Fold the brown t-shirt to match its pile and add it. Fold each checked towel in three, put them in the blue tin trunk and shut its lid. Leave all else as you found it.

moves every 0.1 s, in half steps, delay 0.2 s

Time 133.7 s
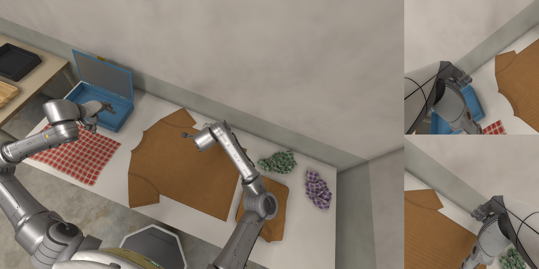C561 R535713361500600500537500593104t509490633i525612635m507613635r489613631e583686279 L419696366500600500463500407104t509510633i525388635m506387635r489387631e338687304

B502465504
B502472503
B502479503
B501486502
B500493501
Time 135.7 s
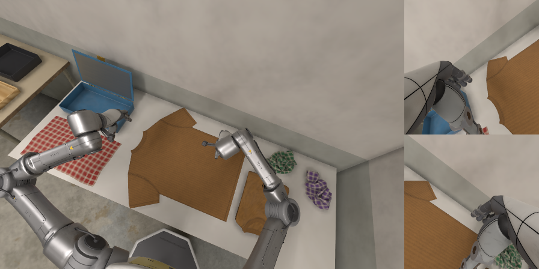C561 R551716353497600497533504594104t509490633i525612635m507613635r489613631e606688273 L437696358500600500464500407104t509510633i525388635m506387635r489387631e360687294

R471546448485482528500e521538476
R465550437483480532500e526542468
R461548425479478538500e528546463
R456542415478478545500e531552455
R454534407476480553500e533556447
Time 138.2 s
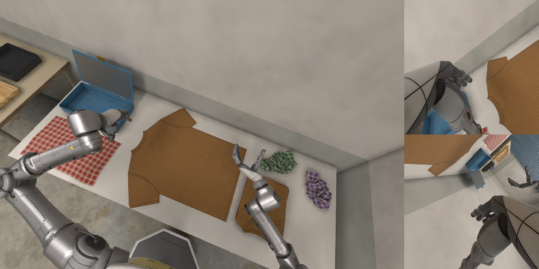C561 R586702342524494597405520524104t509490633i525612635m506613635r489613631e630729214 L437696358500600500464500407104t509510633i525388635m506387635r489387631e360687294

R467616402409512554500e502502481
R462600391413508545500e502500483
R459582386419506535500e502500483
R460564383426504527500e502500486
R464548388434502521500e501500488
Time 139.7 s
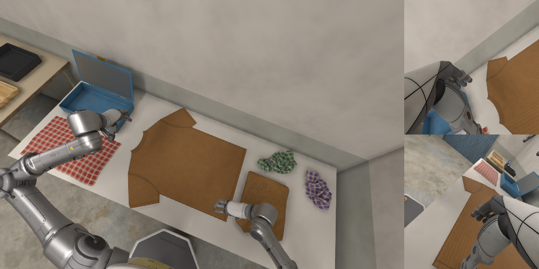C561 R568751278500600500407500536104t509490633i525612635m506613635r489613631e631732200 L437696358500600500464500407104t509510633i525388635m506387635r489387631e360687294

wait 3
R503498496
hold
hold
R499502498t500501500i500499500m500499500r500499500 L502520495500514500500t500499500i500501500m500501500r500501500
R499504498499500498500t500503501i500498501r500496500 L503540494497526499500t500497501i500502501r500504500
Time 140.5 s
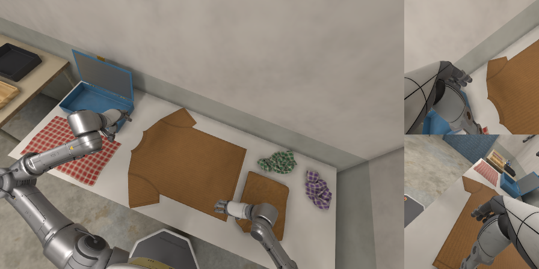C561 R568751278500600500407500536104t509490633i525612635m506613635r489613631e631732200 L437696358500600500464500407104t509510633i525388635m506387635r489387631e360687294

R499506498t500515503i500492502m500495500 L503550492496530500500t500486503i500508502m500505500
R499506498t501504500i500497500m500497500r500498500 L503548492497530499500t501496500i500504500m500503500r500502500
R501508497498500501500t500501500i500498500m500499500r500497500 L505550488497530499500t500499500m500501500r500503500
R501508497t499503500i500498500m500498500r500495500 L505548484497530499500t499497500i500502500m500502500r500505500
R501508497t500498499i500500499r500499500 L506548481497530499500t500502499i500500499r500501500
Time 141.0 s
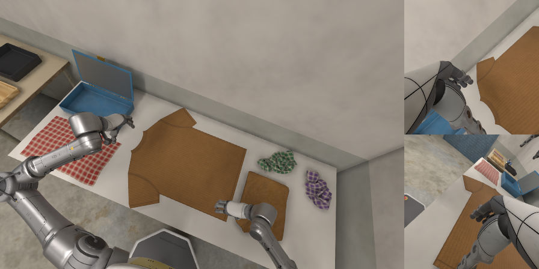C561 R568752278500600499407500536092t510500635i525606636m506609635r489610631e630733200 L437706357500600497446498416092t510501635i525394636m506391635r489390631e358694291

R501508497t500501499i500497499m500495500r500498500 L506548481498530501500t500499499i500504500m500505500r500503500
R499510498500500500500t500500499i500497499m500495500r500497500 L505548479498528501500t500500499m500505500r500503500
R499512498t500505501i500497501m500498500r500494500 L505548479496528500500t500496501i500503501m500502500r500506500
R501512497498500501500t501518501i500490501m500494500 L506546477496528500500t500482501i500510501m500505500
R501512497t500502500i500496500m500497500r500498500 L507546474497528499500t500498500i500503500m500503500r500502500
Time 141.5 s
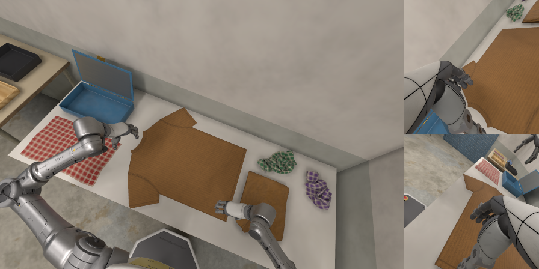C561 R568755278500600498407500536090t510498634i525603635m506605635r489605631e630734199 L439719353499600496425496434089t510502634i525397635m506396635r489395631e358702287

R501512497t500499499m500495500r500497500 L508546471499526498500t500501499i500501499m500505500r500503500
R499512498t499500499i500499500m500497500r500495500 L508546471497526499500t500503499i500500499m500505500r500504500
R499514498498500501500t500514500i500492501m500494500r500496500 L507546469497526499500t500495500i500503500m500502500r500504500e508532494
R501514497t500500499i500497500m500498500 L507544469497526499500t501482500i499510501m500505500r500504500
R501514497t500499499i500499499m500497500r500497500 L509546469499526498500t500500499i500502500m500502500
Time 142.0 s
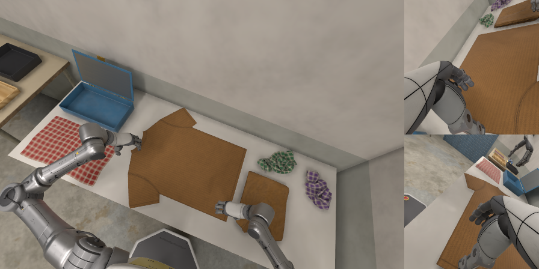C561 R568759278499600497407500536078t511505634i525598635m506599635r489599631e629735199 L441732347498600493411495455078t511496634i525402635m506402635r489401631e358709284

R501514497t500500499i500500499m500498500r500496500 L509544469500526500500t500502499i500502499m500505500r500504500
R501516497498500501500t500501500i500500499m500499500r500499500 L507544465497526499500t499505499i501500499
R502516499t500503500i500497500m500496500r500497500 L507544465497524499500t500498500i500501500m500501500r500501500
R500514500t500504500m500499500r500496500 L508546467499524498500i500502500m500503500r500503500
R499514498499500498500t501510500i500494501m500497500r500495500 L508546464499524498500t500495500i500504500m500502500r500504500
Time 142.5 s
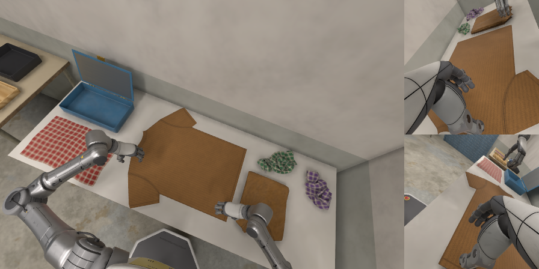C561 R568763278499600496407500536067t512511634i525593635m506594635r489594631e628737198 L442745339497600492402495478067t512491634i525408635m506407635r489407631e358716281

R501516497497500499500t500502500i500497500m500498500r500498500 L507544458499524498500t500499500i500501500m500501500r500501500
R501518497498500501500t500501500i500497500m500495500r500497500 L507542453499526498500t501497500i500504500m500503500r500503500
R501518497t499500500m500499500 L510542445499526498500t500496500m500502500r500503500
R502518499498500501500t500507500i500496500m500499500r500496500 L510544436499526498500t501488500i500507500m500504500r500505500
R504520498t500500501i500499500m500499500r500499500 L509544430499524498500t500499500i500502500m500502500r500502500
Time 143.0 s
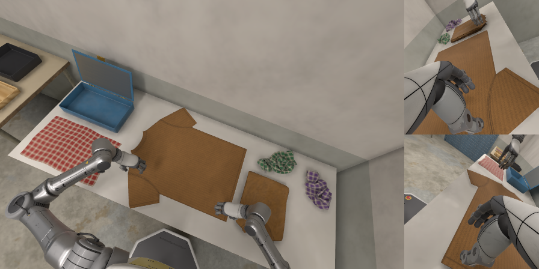C561 R568767278499600494407501536057t513516634i525588635m506590635r489589631e627738197 L444757329497600492400497501061t512487634i525411635m506409635r489410631e359722277

R504522498498500501500t500501500i500497500m500495500r500497500e490514498 L509542430499524498500t500499500i500502500m500505500r500503500
R502524499498500501500 L508542428499522498500t500498500i500502500m500502500
R502524499t500502500i500496500m500495500r500496500 L505542432499520498500t500499500i500501500r500501500e500524469
R501526497t500504500i500498500m500499500 L502542438499516498500t500499500i500502500m500503500r500503500e501524468
R501526497t501511498i500495499m500498499r500497500 L502540443497514499500t500497500i500502500m500502500r500504500
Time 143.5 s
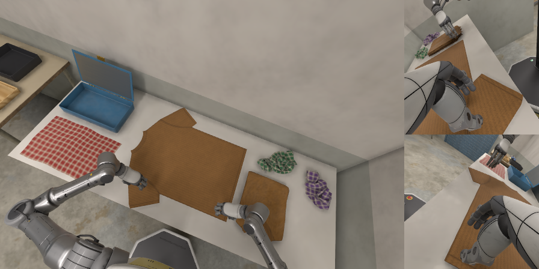C561 R569773278498600492407501536051t513518634i525584635m506586635r489585631e625741196 L447769311497600492403499523049t513481634i525416635m506415635r489415631e358727269

R501528497500500500500t500501500i500498500m500497500 L499540451498510501500t501490498i500506499m500504499r500503500
R502530499t500503500i500498500m500498500r500498500 L499540458500508500500t500498500i500502500m500502500
R499532498t500506499i500495500m500496500 L496540462t500499500i500501500r500501500
R499532498t500498500i500500501m500498500 L496536466500502500500t500497500i500502500m500502500
R501520497i500501500 L497520481500502500500t500502500i500499500m501500500
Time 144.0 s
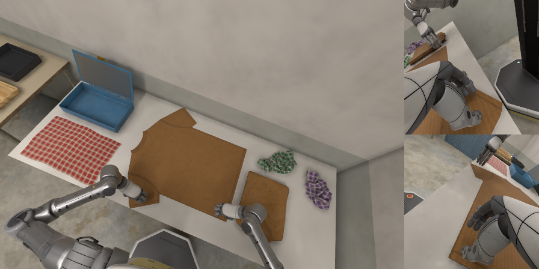C561 R569781278498600492407501536041t514523634i525580635m506582635r489581631e623744195 L447781297497600492406499535038t515474633i525421635m506419635r489418631e357732261

R501506497 L498506492i500499500m500501500
hold
hold
hold
hold
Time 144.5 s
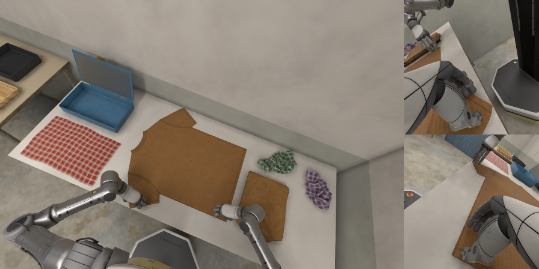C561 R569786278498600492407501536042t514522634i525580635m506580635r489581631e621745194 L447786293497600492407500536041t514477633i525420635m506420635r489419631e357733257

hold
L501498497
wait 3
R499504498 L499502498
R499508498 L499508498
R499510498 L499510498
R500510500 L501510497
R502512499 L501510497
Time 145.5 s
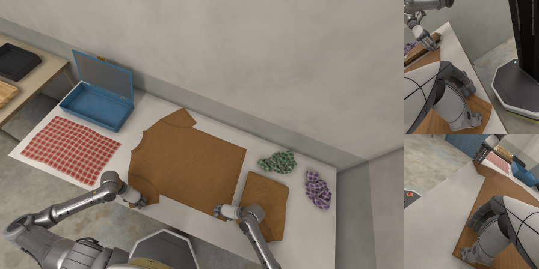C561 R569787278498600492407501536042t514522634i525580635m506580635r489581631e621746194 L447787293496600492407500536041t514477633i525420635m506420635r489419631e357733257

R501510497 L499510498
L499506498
R499500498
hold
hold
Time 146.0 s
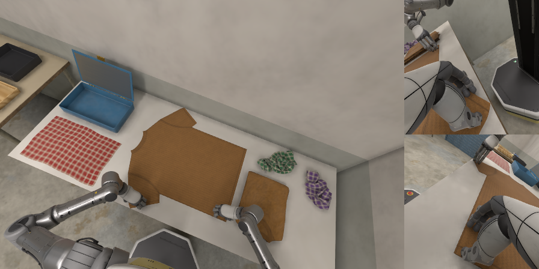C561 R569789278498600492407501536042t514522634i525580635m506580635r489581631e620747193 L446789293497600492407500536041t514477633i525420635m506420635r489419631e358735256

Rm501500500
Lm501500500
hold
R501504497502500504500 L500502500500500496500
R501506497502500508500 L500506500498500492500
R501504497 L499504498
Rm500501501 Lt500501501m499500501
Rt500501501
Rm499501501
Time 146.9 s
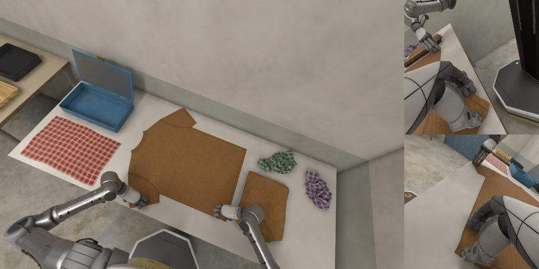C561 R569790278494600493407497536042t514521634i525580635m507579635r489581631e620747192 L447790293500600491407503536041t514478633i525420635m507421635r489419631e357735255

Ri500499500m499499500r500498500 Lt500500501i500501500m500502500r500502500
R497506499t500504500r500496500 Lt500497500r500504500
Rt501514497i500493499m500495499r500494500 L501504497t501488498i500506500m500504499r500506500
R495506498t502526493i499487497m500492498r500495500 Lt502476494i499512498m500507498r500506500
R495504498t503534488i499482495m500489497r500496500 Lt503467489i498518496m500510497
R495502498t502527490i499484496m500490498r500496500 L502502495t502472489i499517495m500511497r500504500
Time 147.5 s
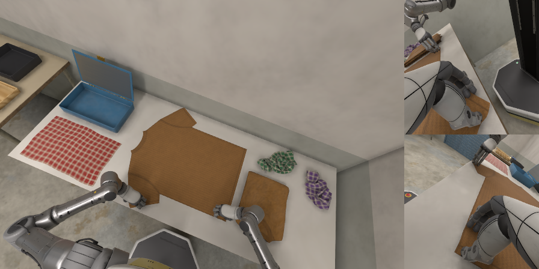C561 R569790278495600493407498536037t514525634i525577635m506578635r489577631e620747193 L447790293500600491407503536036t514475634i525422635m506423635r489423631e357735255

Rt500516494i499489497m500491498r500495500 Lt500485494m500508498r500505500
R497500499t499509497i499491498m500494499r500495500 L501498497t498496500i500506499m500506500r500506500
R497500499t499508498i499490498m500494500r500494500 L501498497t498498500r500505500
R497500499t499505499i499491498 Lt498498501m500503501r500505500
R497500499t499503500i499492498r499495500 Lt498502502i500502500r500505500
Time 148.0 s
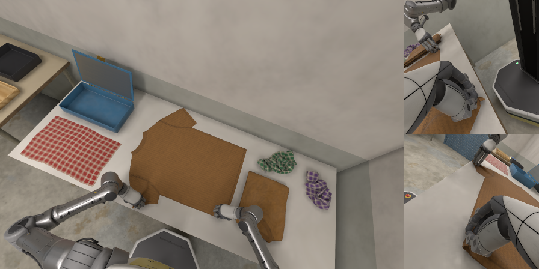C561 R568790278494600493407497536000t519551627i524565633m506566633r489569631e620747193 L447790293500600491407503536000t520447627i524438632m506435632r489431631e358735255

Rt499501500i499493498r499495500 Lt498503502
R499500498t498500501i500494499m500498500r500496500 Lt498504502i500502500m500501501r500504500
R499500498t499503500i500494499m500497500 L502498499t498502501
Rt500509496i499491497m500496499 Lt499495499i499505499m500503500
R499500498t500510496m500495499r500498500 L501500497t499494498r500502500
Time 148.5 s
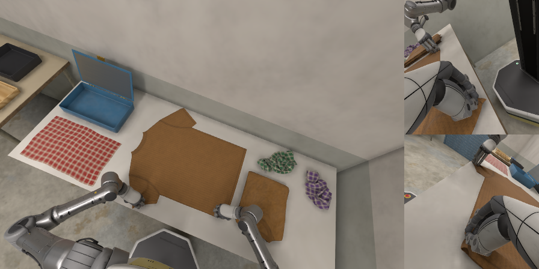C561 R567790279494600493407497536000t519548630i524563634m506563634r488562632e619748193 L447790292500600491407503536000t519451630i524438633m506438633r489437632e358735255

Rt500512495i499491496 Lt500491497i499507498m500503499
Rt501516493i499488496m500494498 Lt500488495i499509497m500505499r500502500
R499502498t502521490i498485494m500492497r500498500 Lt501484493i499511496m500506498
Rt502524488i497483493m500491496 Lt502479489i498515494m499507497r500502500
Rt502524487m499491496r500498500 Lt502478488i497517493m499507497r500502500
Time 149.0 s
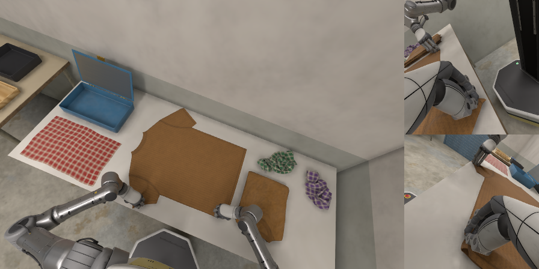C561 R567790279494600493407497536000t518548631i525561634m506561634r489560632e619748193 L447790292500600491407503536000t519449630i524440634m506441633r489440632e358735255

Rt502524487i497482492 Lt502479488i496519492r500503500
Rt502524487m499490496 Lt502480488
Rt502524487r500499500 Lt502480489i498521491m500503499
Rt502521488 Lt502480489
Rt502521488r500498500 Lt502479489m500503499
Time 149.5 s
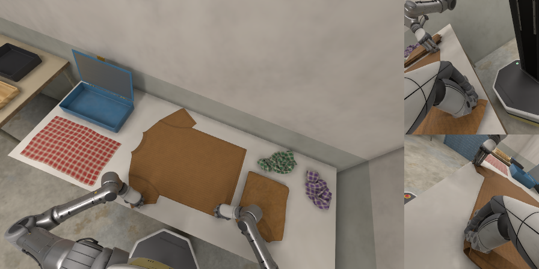C561 R566790279494600493407497536000t519553629i524559634m506560634r489558632e619748194 L447790292500600491407503536000t520445629i521437635m506448631r489443632e358735255

Rt502521488i497482492 Lt502479488i498522491m500503499r500502499
R502500499t502521488 L500498500t502479488
R502494499t502521488m500490496 L501488502t502479488i498523490m500503499
R503488501t502521488 L502478504t502479488i501524490e502498508
R503484501t502521488 L503474505t502479488
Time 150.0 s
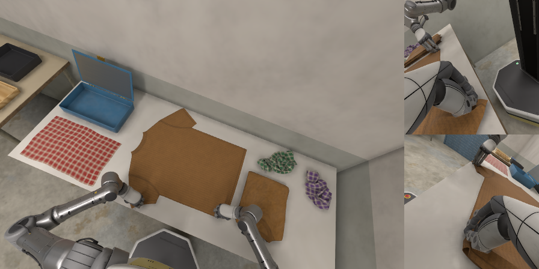C561 R566790279494600493407497536000t520554629i525560635m506559634r489557632e619748194 L447790292500600491407503536000t520445629i520437636m506449631r489445631e358735255

R503484501t502521488 L503472505t502479487r500501500
R503484501t502521488 L503472505t502478487
R503484501t502521488 L503474505t502478487
R503488501t502521488 Lt502478487
Rt502521488 L502494499t502478487r500499500
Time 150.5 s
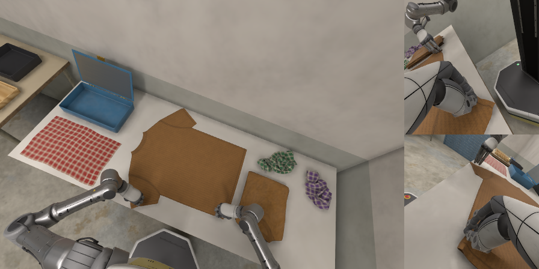C561 R567787280494600493407497536000t520554629i526560635m506559634r489556632e620746195 L448784294500600491407503536000t520445630i519437636m506451631r489446631e357733258

Rt502521488 Lt502478487
Rt502521488 Lt502478487
Rt502521488 L499500498t503485491i503520492m500499500
Rt502521488 Lt502490494i503516494m500498501
Rt502521488 L499498498500498500500t501496497i501513496m501496502r500498500
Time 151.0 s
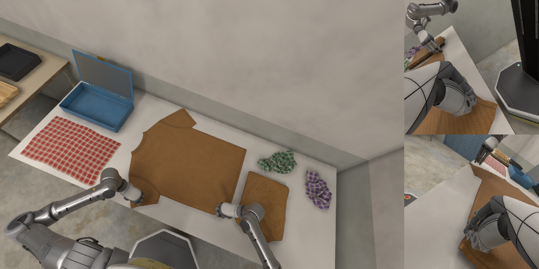C561 R568785280494600493407497536000t520554629i526560635m506559634r489556632e621746195 L448782295500600491407503536000t520445630i519437636m506451631r489445631e357733259

Rt502521488 L499498498500496500500t499507501i499505499m501493503r500496500
Rt502521488 Lt497518503i501497500m501489503r500491500
Rt502521488 L501500497500498500500t497515504i501498501r500495500
Rt502521488 L502500499500496500500t497515503i501494501m500491502r500494500
Rt502521488 Lm500495501
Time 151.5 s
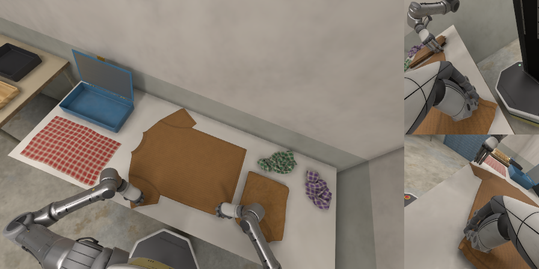C561 R567785280494600493407497536000t520554629i526560635m506559634r489556632e621746195 L448782295500600491406503534000t518456631i524438636m507442634r489439631e357733258

Rt502521488 L501498497501496502500t499507500i500494499m500493500r500493500
Rt502521488 Lt500502500i500499499m500497500r500497500
Rt502521488 L501500497500498500500t499503500i500496499m500496500r500495500
Rt502521488 L500500500500496500500t500502501m500497500
Rt502521488 Lt499505501i500494500m500494500r500494500
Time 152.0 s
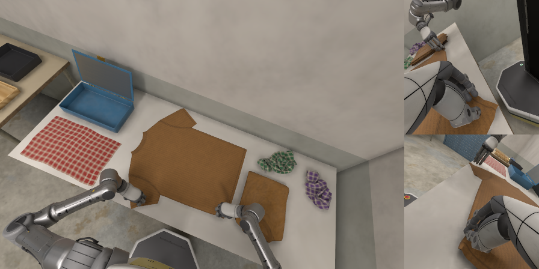C561 R567785280494600493407497536000t520554629i526560635m506559634r489556632e621746195 L449782295500600491405503532019t516468633i525432636m507433635r489432631e357733258

Rt502521488 L501500497500498500500t500502500i500498500m500497500r500497500
Rt502521488 L501500497500498500500t499504500i500496500m500495500r500495500
Rt502521488 L502500499500496500500t500501500i500499500m500499500r500499500
Rt502521488 Lt499504500i500496500m500496500r500496500
Rt502521488 L499500498502496499500t500502500i500499500m500498500r500498500
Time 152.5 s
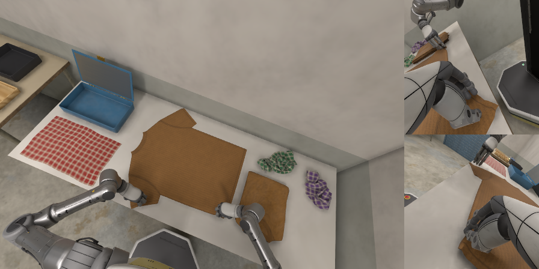C561 R567785280494600493407497536000t520554629i526560635m506559634r489556632e621746195 L449782295500600491404503529030t515472634i525426635m507426635r489425631e357733257

Rt502521488 L499500498t499505500i500496500m500495500r500495500
Rt502521488 L501500497501496502500t499507500i500493500m500493500r500493500
Rt502521488 L502502499t499509500i500491500m500491500r500491500
Rt502521488 L502506499502498499500
Rt502521488 L503510501502496499500
